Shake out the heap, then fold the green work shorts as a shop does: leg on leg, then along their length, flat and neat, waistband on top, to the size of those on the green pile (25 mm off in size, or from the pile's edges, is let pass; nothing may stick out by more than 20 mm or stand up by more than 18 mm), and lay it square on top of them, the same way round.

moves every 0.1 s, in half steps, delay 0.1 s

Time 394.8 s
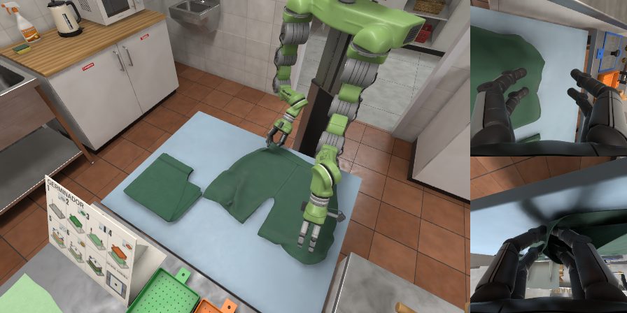C551 R550728457453574453571500430000t518492648i518506648m482506648r482491648e572704560 L567707326488584447453448429069t518543647i518457647m482457647r482542647e604687422

R507500515 L507498515 B506503500
R509500518 L509498518 B508505500
R511500521 L513498520 B510506500
R515500524 L514500522 B512507500
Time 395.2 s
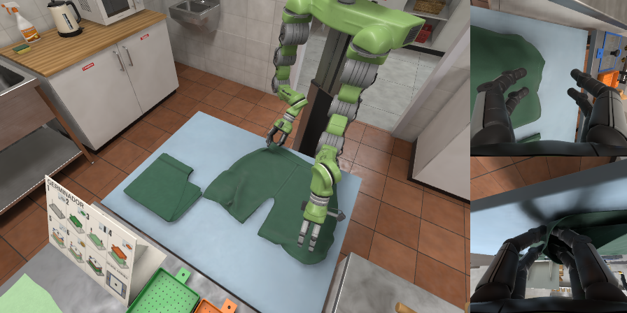C551 R550728457453574452571500430000t518492648i518506648m482506648r482491648e569704560 L567707326488584447453448429069t518543647i518457647m482457647r482542647e604689422

R516500525 L515500524 B513507500
R513498525 L513498525 B512507500
R512500523 L513498525 B511506500
R511500521 L511498521 B509505500
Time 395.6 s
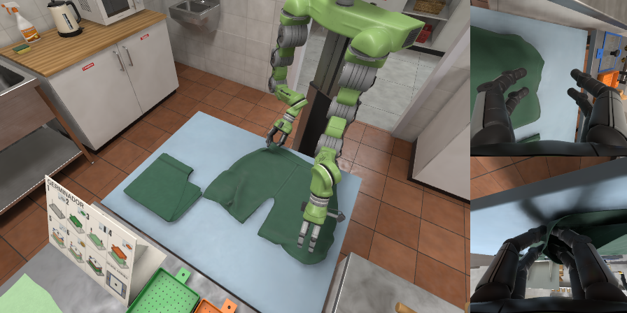C551 R550728457453574452571500430000t518492648i518506648m482506648r482491648e564703559 L566707326488584447453448429069t518543647i518457647m482457647r482542647e603690421

R508498516 L509496518 B507504500
R505500511 B504503500
R503500505 L503498505
L502498503
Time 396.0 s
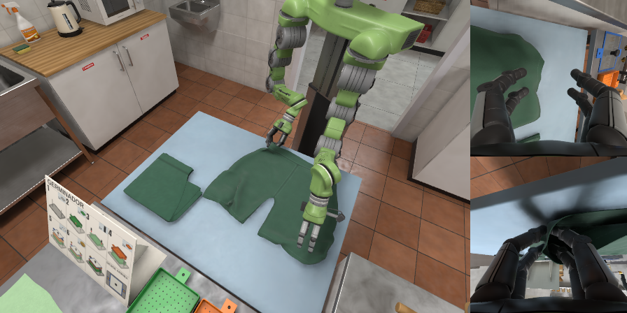C551 R550728457453574453571500430000t518492648i518506648m482506648r482491648e562702559 L566707326488584447453448429069t518543647i518457647m482457647r482542647e602691420

hold
hold
hold
L500500500502500499500i500501500m500501500
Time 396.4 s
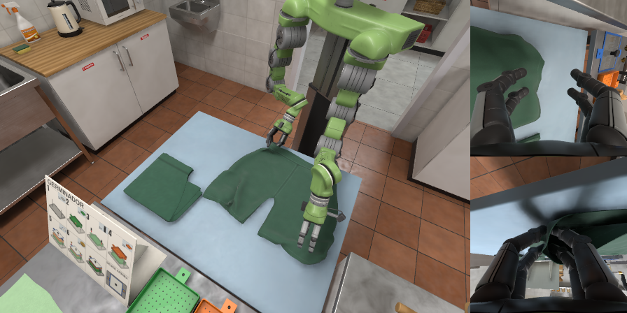C551 R550728457453574452571500430000t518492648i518506648m482506648r482491648e562702559 L566707326488584447453448429069t518543647i518457647m482457647r482542647e602691420

L498508494512500497500t500499500i500502500m500502500r500499500
L495516489523500495500t500491499i500513499m500513499r500487498
L493520485529500493500t500498500i500502500m500502500r500498500
L493520485531500492500t500493499i500510499m500510499r500490499
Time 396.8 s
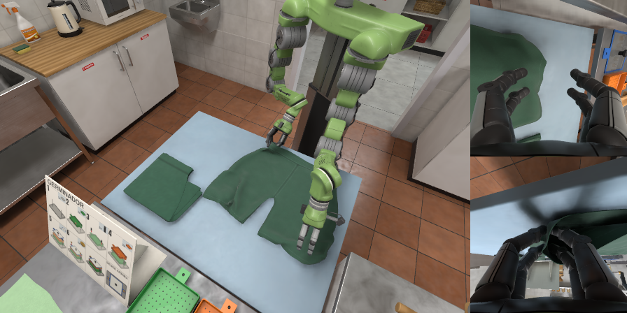C551 R550728457453574452571500430000t518492648i518506648m482506648r482491648e562702559 L566710324490590457452458423059t518538647i518463646m482464646r482536646e600686413

L493520485531500492500t500502500i500497500m500496500r500504500
L493518485529500493500i500497500r500503500
L493518485529500493500
L493520485529502493500
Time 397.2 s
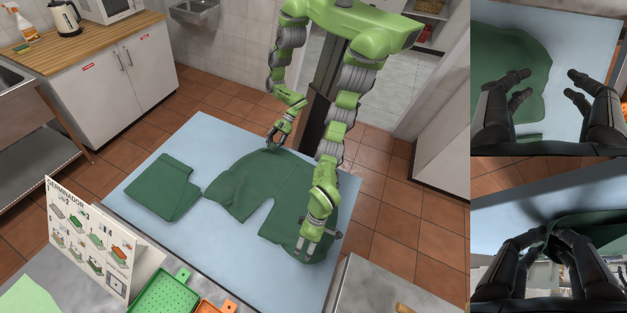C551 R550728457453574453571500430000t518492648i518506648m482506648r482491648e562702559 L564715321495598479450479416060t518538646i518463646m482462646r482538646e595677400

L493520485529502493500
L493518485527500494500
L496508493
L500500500504500500500
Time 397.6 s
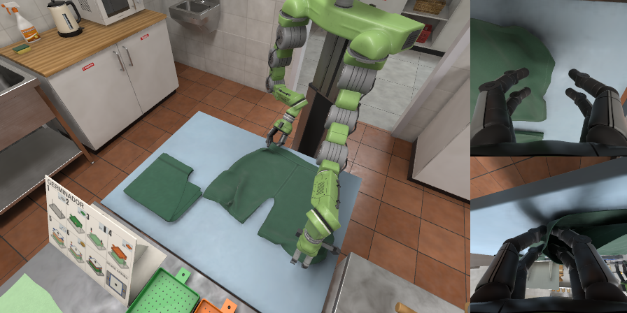C551 R550728457453574453571500430000t518492648i518506648m482506648r482491648e562702559 L563720318500600500449500414062t518539646i518461646m482461646r482539647e591666389

hold
hold
hold
hold
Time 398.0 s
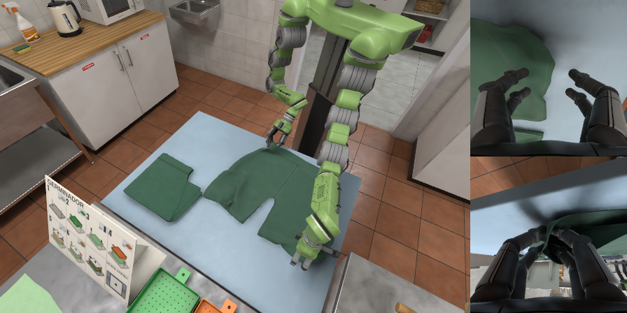C551 R550728457453574452571500430000t518492648i518506648m482506648r482491648e562702559 L563720318500600500449500414062t518539646i518461646m482461646r482539647e591666389

L499498503
L500496504
hold
hold
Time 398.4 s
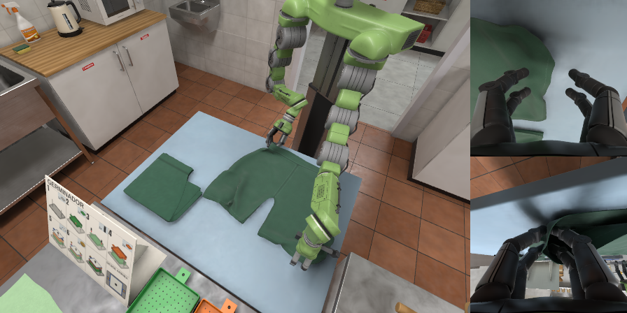C551 R550728457453574453571500430000t518492648i518506648m482506648r482491648e562702559 L563720318500600500449500414062t518539646i518461646m482461646r482539647e592666389

hold
hold
L496510509
L494522516
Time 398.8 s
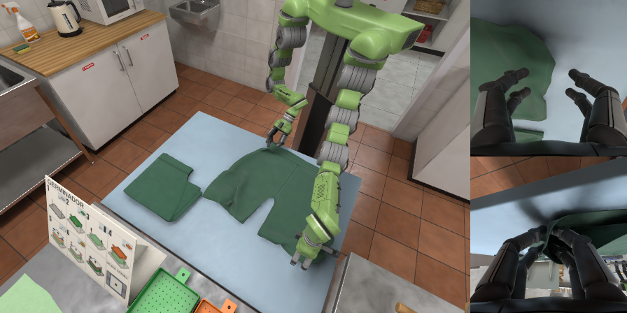C551 R550728457453574453571500430000t518492648i518506648m482506648r482491648e562702559 L562721319500600501449500414062t518539646i518461646m482461646r482539647e591667389

L492528521
L493526519
L494528520
L493526519
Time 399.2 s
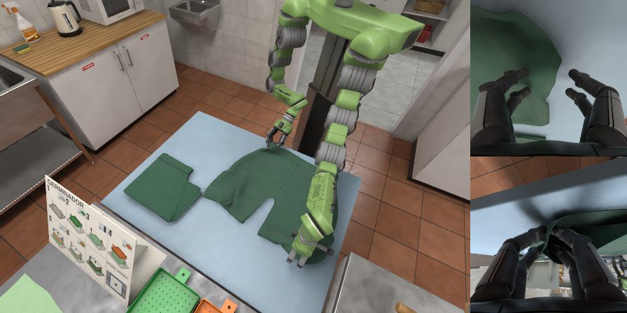C551 R550728457453574453571500430000t518492648i518506648m482506648r482491648e562702559 L561727322500600500449500414062t518539646i518461646m482461646r482539647e591672393

L494524513
L499516506
L501512502
L501512502
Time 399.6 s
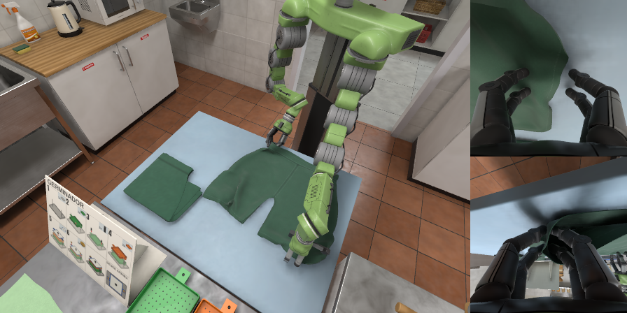C551 R550728457453574453571500430000t518492648i518506648m482506648r482491648e562702559 L560732324500600500449500414062t518539646i518461646m482461646r482539647e591674394

hold
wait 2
Lt500497500i500503500m500503500r500497500
Lt500495500i500505500m500505500r500495500
hold
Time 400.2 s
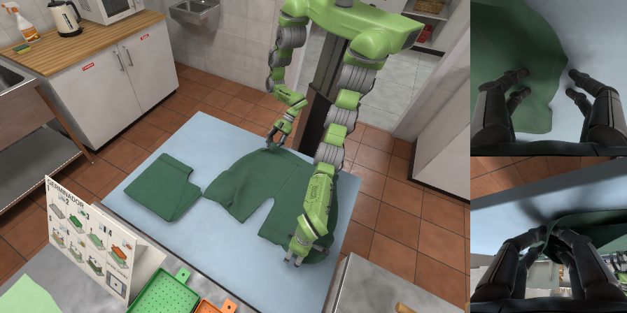C551 R550728457453574453571500430000t518492648i518506648m482506648r482491648e562702559 L560732324500600501449500414058t518537646i518462646m482462646r482537647e591674394

Lt500495500i500505500m500505500r500495500
Lt500495500i500505500m500505500r500495500
Lt500495500r500495500
Lt500495500i500505500m500505500r500495500
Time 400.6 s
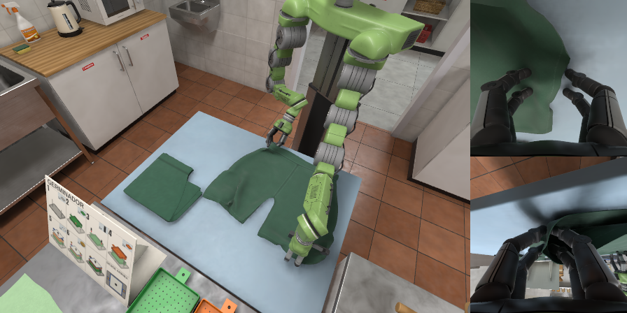C551 R550728457453574452571500430000t518492648i518506648m482506648r482491648e562702559 L560732324500600501449501414048t518531647i518466646m482466646r482531647e591674394

Lt500495500r500495500
Lt500495500i500504500m500504500r500495500
Lt500495500i500505500m500504500r500495500
Lt500495500m500505500r500495500
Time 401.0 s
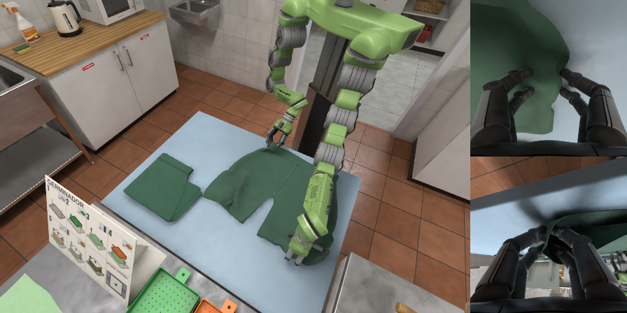C551 R550728457453574452571500430000t518492648i518506648m482506648r482491648e562702559 L560732324500600501449501414041t518525646i518468646m482468646r482526647e591674394

Lt500495500r500495500
Lt500495500i500505500m500504500r500495500
Lt500495500m500505500r500495500
L501502502t500495500r500495500
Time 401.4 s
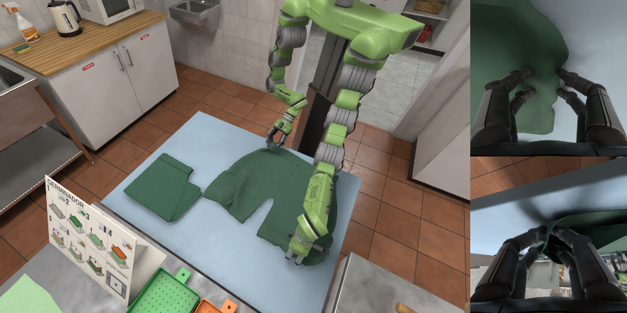C551 R550728457453574452571500430000t518492648i518506648m482506648r482491648e562702559 L560732324500600501449501414032t518519646i518471646m482471646r482521647e591674394

Lt500495500i500505500m500505500r500495500
Lt500495500m500505500r500495500
Lt500495500i500505500r500495500
Lt500495500i500505500m500505500r500495500
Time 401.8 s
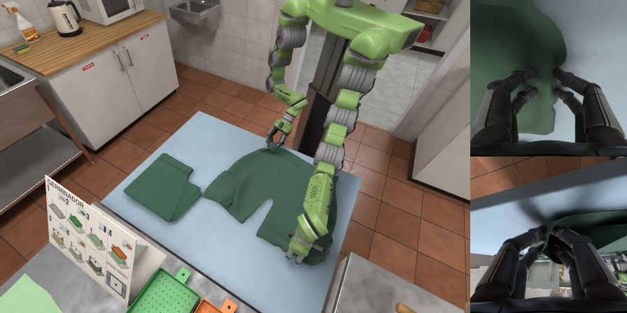C551 R550728457453574452571500430000t518492648i518506648m482506648r482491648e562702559 L560732324500600501449501414023t518513647i518474646m482475647r482515647e591674394

Lt500495500i500505500m500505500r500495500
Lt500495500i500505500m500505500r500495500
Lt500495500i500505500m500505500r500494500
Lt500495500i500505500m500506500r500494500
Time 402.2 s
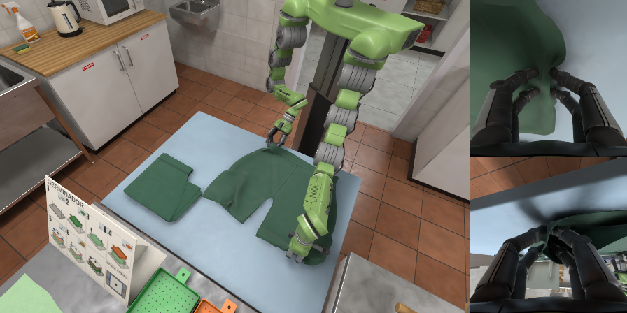C551 R550728457453574452571500430000t518492648i518506648m482506648r482491648e562702559 L560732324500600501449501414014t518508647i518477647m482477647r482510647e591674394

Lt500495500i500506500r500494500
Lt500494500m500506500r500494500
Li500507499m500507499r500494499
Li500502499m500507499
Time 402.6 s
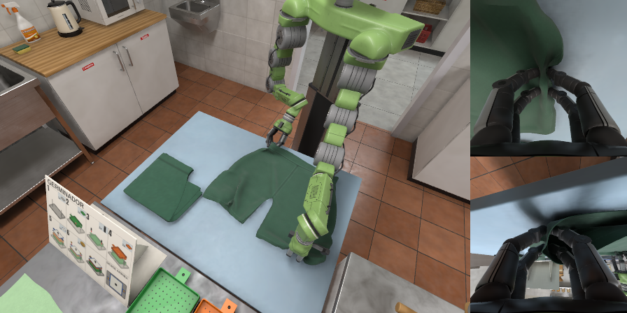C551 R550728457453574452571500430000t518492648i518506648m482506648r482491648e562702559 L560732324500600501449500414008t518503648i518479648m482480648r482504647e591674394

Lm500508499
Lt500496497i500505498m500505498r500496498
Lt500493496i500511497m500510496r500492496
Lt500490494i500516495m500514494r500487493
Lt500491496m500514495r500488494
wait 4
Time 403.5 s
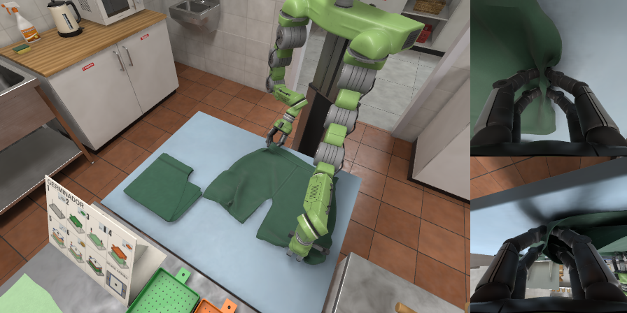C551 R550728457453574452571500430000t518492648i518506648m482506648r482491648e562702559 L560732324500600500449500414004t518500647i518480647m482482647r482500646e591674394

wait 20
L501498502t500485491i500524490m500523490r500480488
L502496503t500477485i500536482m500535481r500469478
L502492503t500473482i500540478m500540477r500465473
L502488503t500474482i500540478
L503480505
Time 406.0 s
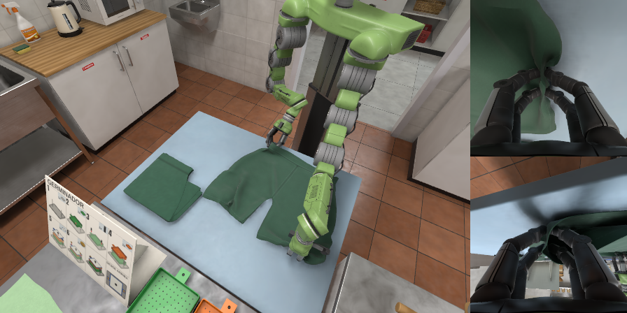C551 R550728457453574453571500430000t518492648i518506648m482506648r482491648e562702559 L560731324500600500449500414002t518500646i518481646m482482646r482499645e591674394

L504472507
L505466508
L505466508
L507466507
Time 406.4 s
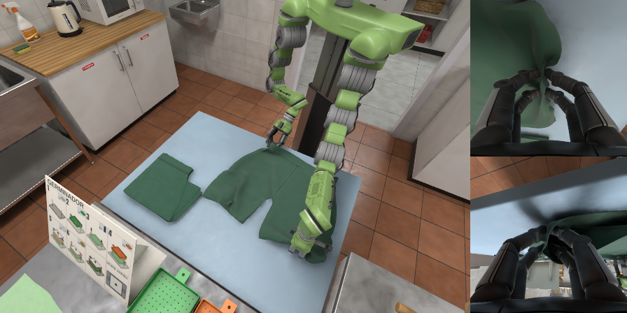C551 R550728457453574453571500430000t518492648i518506648m482506648r482491648e562702559 L561725325500600500449500414002t518500646i518482646m482482646r482500645e592673395

L505466508499500498500
L508464512489500490500
L508462516479500482500
L506460517475500480500
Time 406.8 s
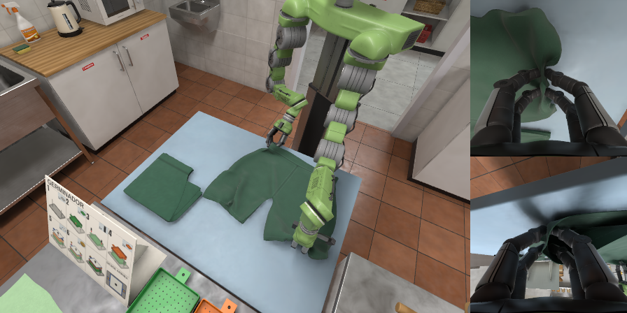C551 R550728457453574453571500430000t518492648i518506648m482506648r482491648e562702559 L563718327506600492449496414002t518500646i518482646m482482646r482500645e592673399

L506460517474500478500
L508462516474500478500
L510462515474500478500i500539478
L509462513474498478500
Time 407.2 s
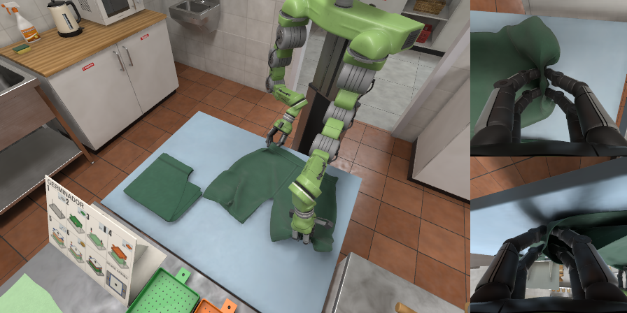C551 R550728457453574453571500430000t518492648i518506648m482506648r482491648e562702559 L565709329521594474447488416002t518500646i518482646m482482646r482500645e590676408

L507464515477498479500
L505478511486500485500
hold
hold
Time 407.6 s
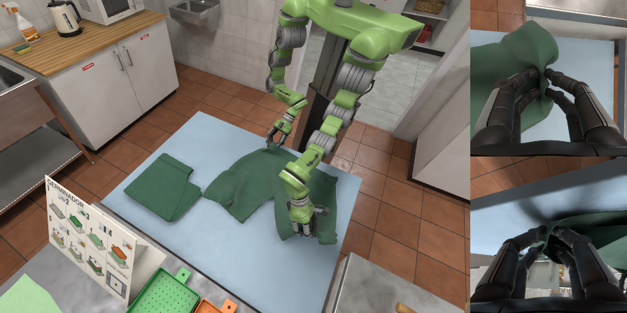C551 R550728457453574452571500430000t518492648i518506648m482506648r482491648e562702559 L566705331530588464446484417002t518500646i518482646m482482646r482500645e589677412

L500498500
hold
hold
hold
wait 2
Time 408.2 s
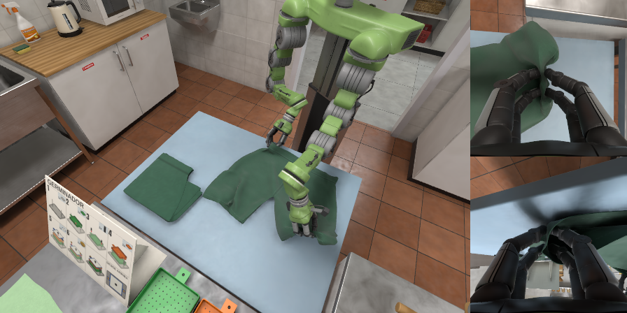C551 R550728457453574452571500430000t518492648i518506648m482506648r482491648e562702559 L566705331530588464447484417002t518500646i518482646m482482646r482500645e589676412

L514484526497504514500
L527472549495506529500
L533466562497506535500
L533466562495508534500
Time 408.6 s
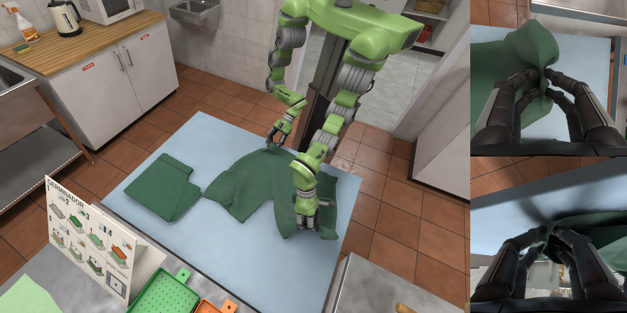C551 R550728457453574452571500430000t518492648i518506648m482506648r482491648e562702559 L570699340510591460448471420002t518500646i518482646m482483646r482500645e597681420

L530468562497508533500
L528472558499506532500
L526492555498504523500
L523514552499502513500
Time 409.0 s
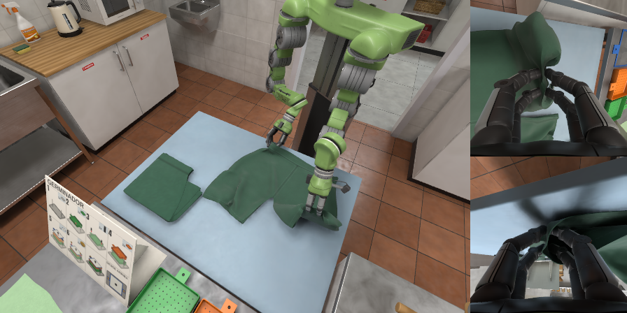C551 R550728457453574452571500430000t518492648i518506648m482506648r482491648e562702559 L575695351492590457451459423001t518500646i518483646m482483646r482500645e607686432

L523524552500502507500
L525526550499502506500
L524526549499500506500
L522526550499500506500
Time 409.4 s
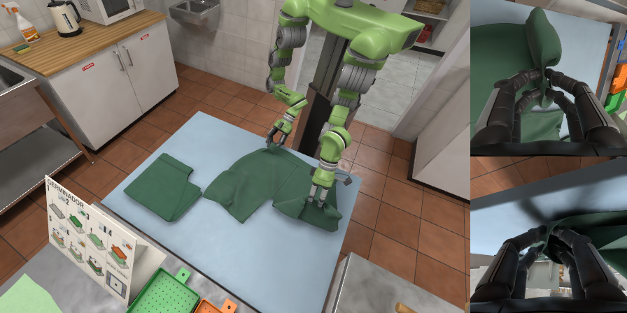C551 R550728457453574452571500430000t518492648i518506648m482506648r482491648e562702559 L579701361487589456452456424001t518500646i518483646m482483646r482500645e613692444

L522526550499502506500
L523526547499502506500
L520532542
L518538536498500501500
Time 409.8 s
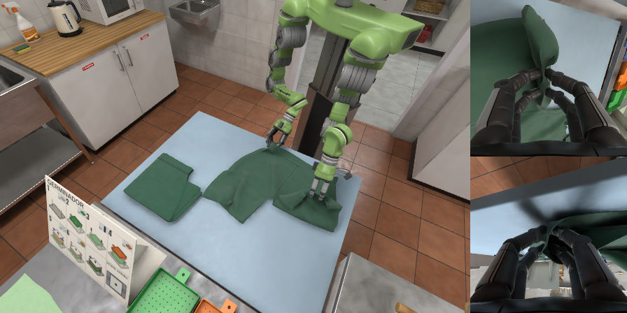C551 R550728457453574452571500430000t518492648i518506648m482506648r482491648e562702559 L584707371483588456453453425001t518500646i518483646m482483646r482500646e619696457

L516540533
L516540533498500501500
L516540533
L501498502
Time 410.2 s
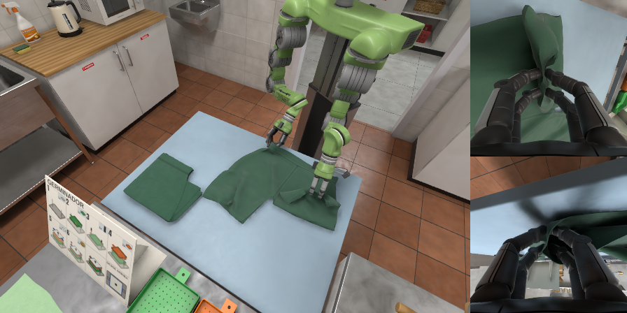C551 R550728457453574452571500430000t518492648i518506648m482506648r482491648e562702559 L587716378483588455453452425001t518500646i518483646m482483646r482500646e624697469

hold
L495490492
hold
hold
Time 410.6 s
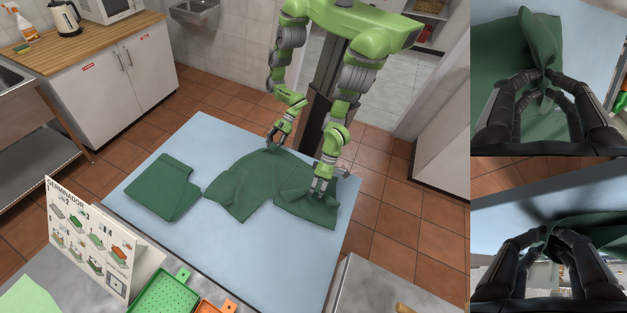C551 R550728457453574452571500430000t518492648i518506648m482506648r482491648e562702559 L586714376483587455453452426001t518500646i518483646m482483646r482500646e623697466

hold
hold
hold
hold
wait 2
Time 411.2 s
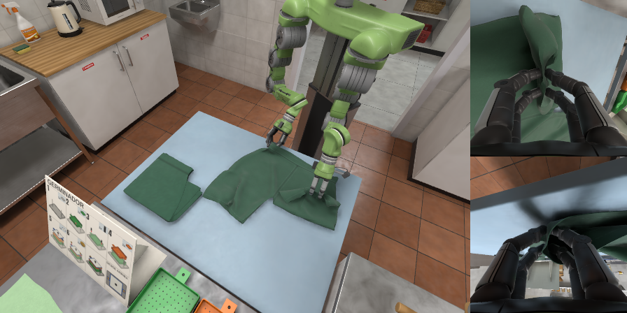C551 R550728457453574452571500430000t518492648i518506648m482506648r482491648e562702559 L586714376483587455453452426001t518500646i518483646m482483646r482500646e623697466

hold
Le495514489
Re500498500 Le493524485
Re500496500 Le494526483
L502500503505500497500
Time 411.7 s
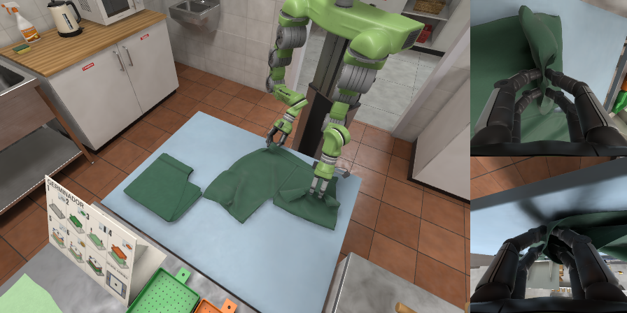C551 R550728457453574453571500430000t518492648i518506648m482506648r482491648e562702559 L586714376483587454453452426001t518500646i518483646m482483646r482500646e622701464

L506506510515500493500
L510510515523500492500
L511512517527500490500
L511512517527500490500
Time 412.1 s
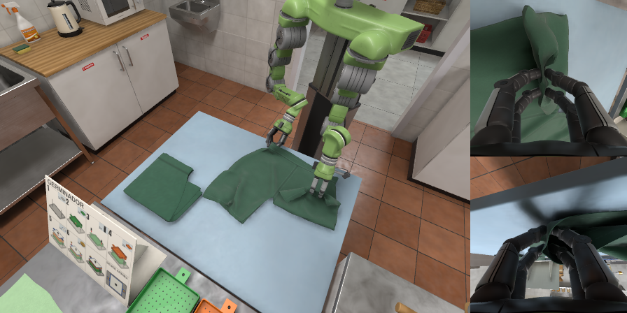C551 R550728457453574452571500430000t518492648i518506648m482506648r482491648e562702559 L588715379487593465452463421001t518500646i518483646m482483646r482500646e620699459

L511512517527500490500
L511512517527500490500
L511512517526500488500
L510510512521500492500
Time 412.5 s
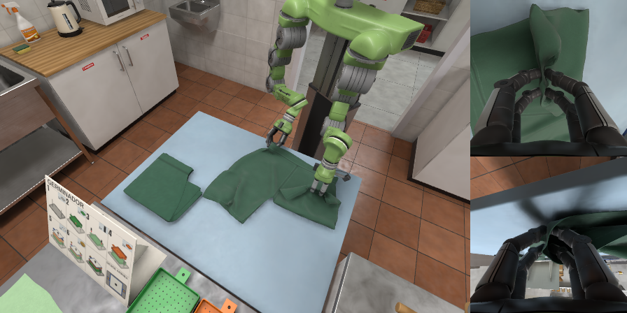C551 R550728457453574452571500430000t518492648i518506648m482506648r482491648e562702559 L591719383495599487449486415001t518500646i518483646m482483646r482500645e618692455

L504504507511500495500
hold
hold
hold
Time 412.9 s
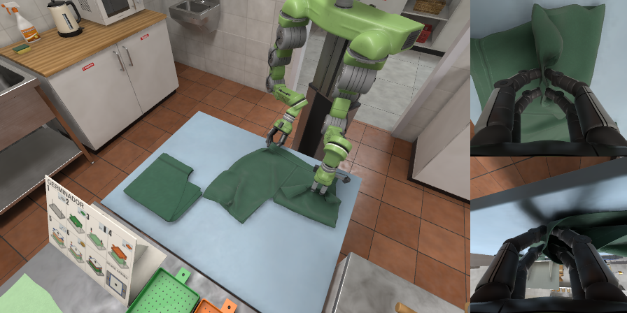C551 R550728457453574452571500430000t518492648i518506648m482506648r482491648e562702559 L591720384497600492449492414001t518500646i518483646m482483646r482500645e618690454

L501498502487500506500
L501496502478500510500t500485489i500528486m500530485r500477483
L501496502483500506500t500510498i500506497m500507496r500506497
Lt500529500i500487500m500488500r500529501
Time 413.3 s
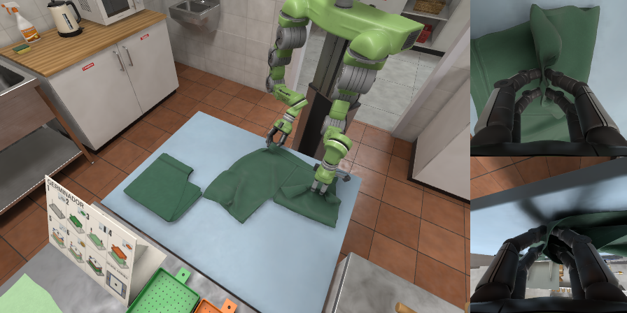C551 R550728457453574452571500430000t518492648i518506648m482506648r482491648e562702559 L591719384493598482450481416002t518501646i518483646m482483646r482500645e619696458

L501500502498500501500t500528501i500482502m500482501r500533502
Lt500527501i500480502m500480502r500532502
Lt500511500i500490501m500490501r500514500
Lt500503500i500497500m500497500r500504500
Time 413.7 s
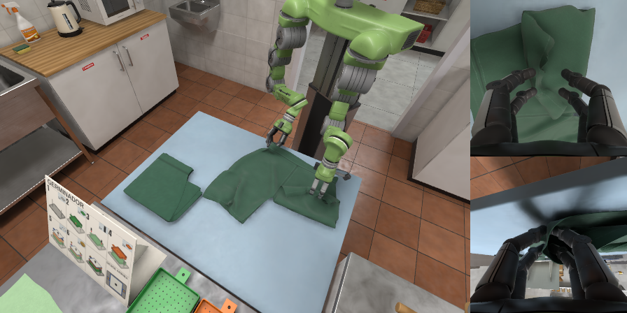C551 R550728457453574452571500430000t518492648i518506648m482506648r482491648e562702559 L591719384492598480450479416049t518533646i518467647m482468647r482533647e619696459

Li500501500r500498500
Li500501500
hold
hold
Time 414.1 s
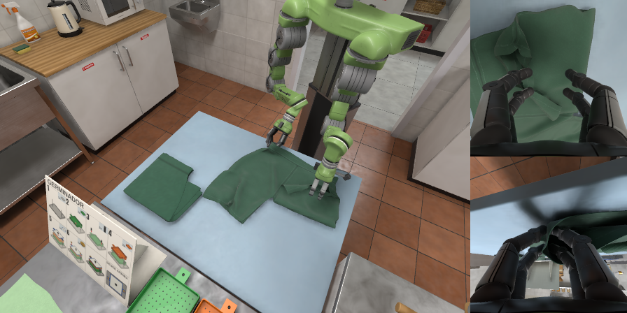C551 R550728457453574452571500430000t518492648i518506648m482506648r482491648e562702559 L591719384492598480450479416050t518533646i518467647m482467647r482533647e619696459

hold
hold
L500482496494500502500t500505500i500495500m500495500r500505500
L498468489489500505500t500511500i500489500m500489500r500511500e499492503
Re500502500 L497462488484500505500t500516500i500484500m500485500r500516500e502490506
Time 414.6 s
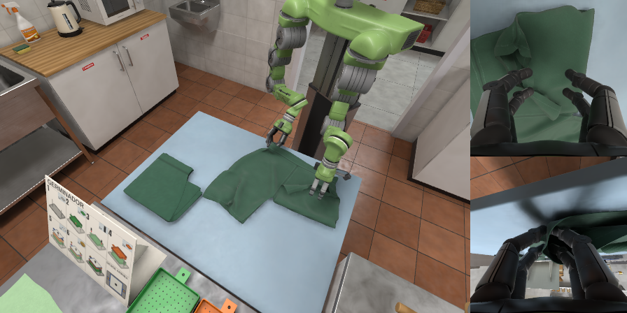C551 R550728457453574452571500430000t518492648i518506648m482506648r482491648e562702559 L591717383492597478450476417054t518535646i518465647m482465647r482535647e619695459

L497462488484500505500t500517500i500482500m500482500r500518500
L497462488485500507500t500515500i500484500m500484500r500516500
L499464484487500506500
L497472473494502502500
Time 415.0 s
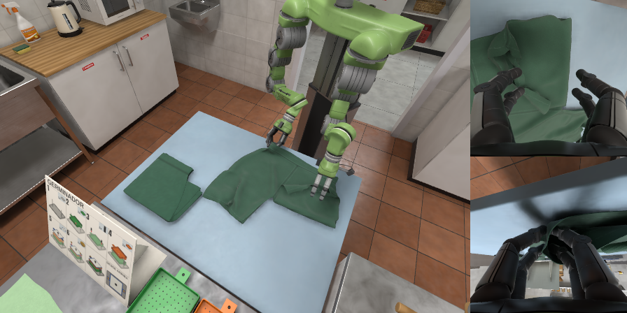C551 R550728457453574452571500430000t518492648i518506648m482506648r482491648e562702559 L590709380487594467451466420094t518555647i518445647m482445647r482555647e619695459

L498478463502504496500
Re498500501 L498480456507506496500e484468453
Re500502500 L498482456507506496500e486460456
Re500504500 L497482459507506496500e488460458
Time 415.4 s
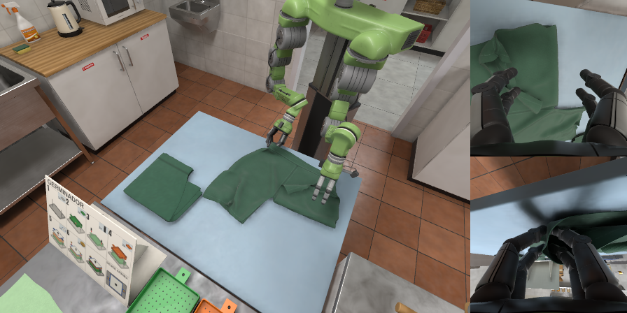C551 R550728457453574452571500430000t518492648i518506648m482506648r482491648e562702559 L590704372488595470448468421099t518558647i518442647m482442647r482558647e616689449

Re502506499 L499480461506506494500e488462458
Re502506499 L499480458504504495500e488462458
Re501504497 L499482461505504497500e490464462
L499488477
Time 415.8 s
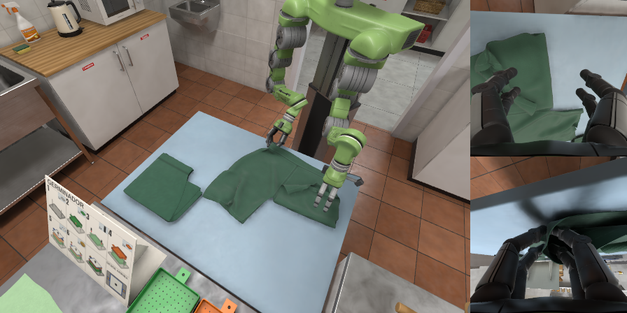C551 R550728457453574452571500430000t518492648i518506648m482506648r482491648e562703558 L590701363491596475444474421100t518558647i518442647m482442647r482558647e613680440

L500494493
hold
hold
L500508519502492503500
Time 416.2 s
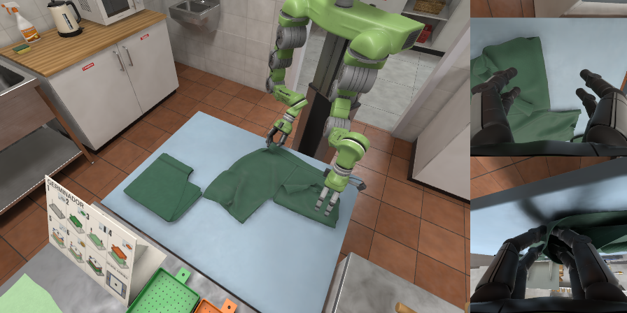C551 R550728457453574452571500430000t518492648i518506648m482506648r482491648e562703558 L590700360491597476443475422100t518558647i518442647m482442647r482558647e613679439

L501518535504482507500
L501522542506478510500
Re500498500 L501522542508478509500e508526528
Re498498501 L503522541508478509500e506530525
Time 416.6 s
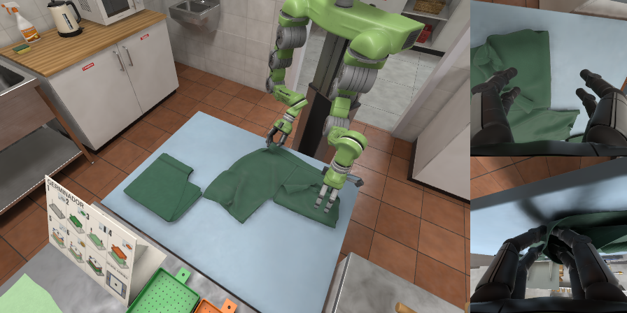C551 R550728457453574453571500430000t518492648i518506648m482506648r482491648e562703558 L590704368488597478457475413100t518558647i518442647m482442647r482558647e615684445

Re498498501 L503522541508478509500e507530526
L503524541508478509500
L500522538508480509500
L499512524
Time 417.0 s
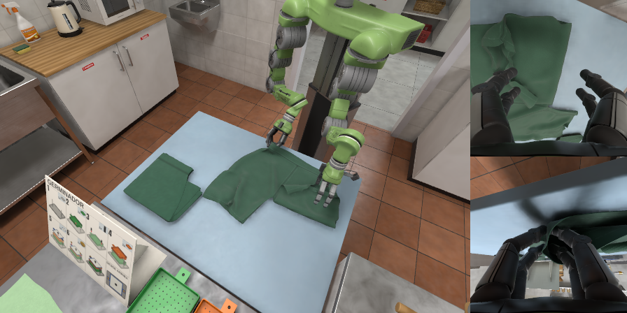C551 R550728457453574453571500430000t518492648i518506648m482506648r482491648e562703558 L590708376485597481471477407100t518558647i518442647m482442647r482558647e617689451

L499504510501496502500
hold
hold
hold
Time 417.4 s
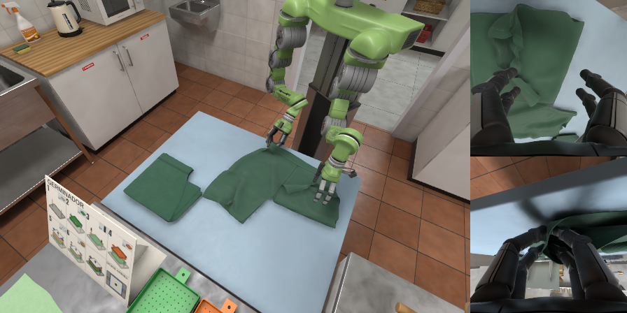C551 R550728457453574452571500430000t518492648i518506648m482506648r482491648e562703558 L589709378484597481475478406100t518558647i518442647m482442647r482558647e617690452

hold
Lt500501500i500499500m500499500r500501500
Lt500505500i500495500m500495500r500505500
Lt500510501i500490501m500490501r500511501
Lt500512500i500486500m500486500r500514500
